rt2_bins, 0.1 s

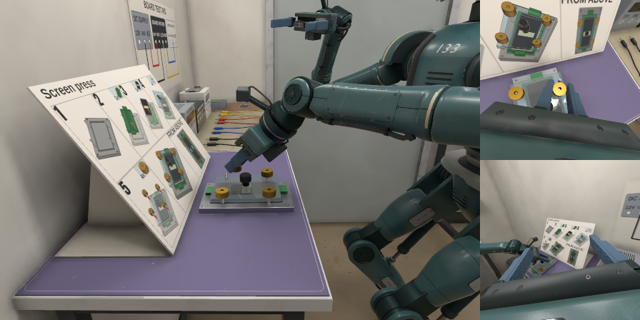R 438 -96 343, 76 65 -7, 65 -75 13, 110. L 583 178 69, 62 -36 -70, -50 -86 0, 25. Base. Camera 543 748 304, 5 -93 -37, -100 -4 -4

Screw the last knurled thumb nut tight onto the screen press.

0 128 128 128 128 128 128 0 128 128 127 128 128 128 211 128 128 128
